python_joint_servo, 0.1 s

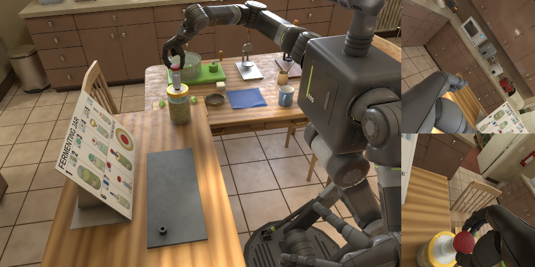R joints 109 74 -95 107 65 -86 66, 465 -431 1166, 0 0 -100, 83 -56 0, 35, tips 15 19 124, 24 69 125, 6 70 125, -10 43 56, -22 42 51. L joints -2 32 68 127 86 -85 74, 316 442 1239, 63 -77 -9, -75 -64 19, 96, tips 15 12 123, 21 -106 124, 4 -106 125, -13 -107 122, -28 -104 102. Torso joints 385. Base. Camera 521 725 1718, -10 -78 -62, -99 16 -5
right.servo_j([1.909, 1.293, -1.665, 1.869, 1.138, -1.501, 1.147])
right.gripper.move(0.035)
right.move_thumb(0.015, 0.019, 0.124)
right.move_index(0.024, 0.069, 0.125)
right.move_middle(0.006, 0.070, 0.125)
right.move_ring(-0.010, 0.043, 0.056)
right.move_little(-0.022, 0.042, 0.051)
left.servo_j([-0.036, 0.567, 1.187, 2.215, 1.505, -1.489, 1.287])
left.gripper.move(0.096)
left.move_thumb(0.015, 0.012, 0.123)
left.move_index(0.021, -0.106, 0.124)
left.move_middle(0.004, -0.106, 0.125)
left.move_ring(-0.013, -0.107, 0.122)
left.move_little(-0.028, -0.104, 0.102)
torso.move(0.385)
base.move(0.000, 0.000, 0.000)

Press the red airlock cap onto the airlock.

right.servo_j([1.886, 1.311, -1.672, 1.875, 1.117, -1.474, 1.148])
right.gripper.move(0.021)
right.move_thumb(0.017, 0.038, 0.120)
right.move_index(0.023, 0.060, 0.123)
right.move_middle(0.006, 0.062, 0.123)
right.move_little(-0.021, 0.041, 0.051)
